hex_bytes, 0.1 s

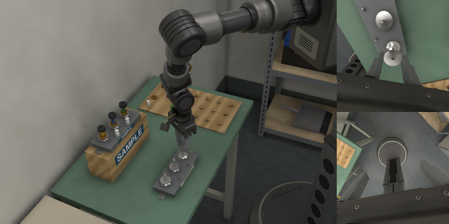R 557 647 1511, 0 100 0, 93 0 37, 110. L -2 1037 1067, 0 100 0, -54 0 84, 37. Base. Camera 1125, -3 64 77, 100 5 0

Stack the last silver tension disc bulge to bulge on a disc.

8008008008008008000007FF7FF831800800800B7D800800800
